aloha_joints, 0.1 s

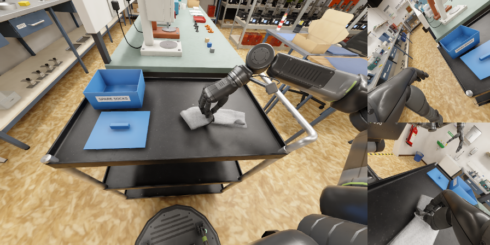R joints 117 65 -101 104 133 -67 -59, 451 -215 892, 0 10 -99, -1 99 10, 0, tips 14 38 124, 21 53 126, 4 52 126, -13 52 122, -29 54 110. L joints 130 81 -75 113 -86 95 -152, 424 378 1054, 0 0 -100, -100 9 0, 96, tips 15 13 123, 21 -104 125, 4 -107 126, -12 -107 122, -28 -104 102. Torso joints 157. Base. Head -16 40. Camera 174 -23 1228, 59 -21 -78, -26 -96 6
[2.269, 1.413, -1.314, 1.971, -1.506, 1.652, -2.652, 1.00, 0.015, 0.013, 0.123, 0.021, -0.104, 0.125, 0.004, -0.107, 0.126, -0.012, -0.107, 0.122, -0.028, -0.104, 0.102, 2.047, 1.138, -1.756, 1.819, 2.324, -1.169, -1.034, 0.00, 0.014, 0.038, 0.124, 0.021, 0.053, 0.126, 0.004, 0.052, 0.126, -0.013, 0.052, 0.122, -0.029, 0.054, 0.110, 0.157, 0.000, 0.000, 0.000, -0.273, 0.697]

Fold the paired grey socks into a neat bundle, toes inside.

[2.269, 1.413, -1.314, 1.971, -1.506, 1.652, -2.652, 1.00, 0.015, 0.013, 0.123, 0.021, -0.106, 0.125, 0.004, -0.107, 0.126, -0.012, -0.107, 0.122, -0.028, -0.104, 0.103, 2.053, 1.139, -1.751, 1.817, 2.327, -1.178, -1.029, 0.37, 0.015, 0.018, 0.124, 0.020, 0.075, 0.125, 0.004, 0.071, 0.126, -0.013, 0.070, 0.122, -0.028, 0.074, 0.110, 0.157, 0.000, 0.000, 0.000, -0.273, 0.697]
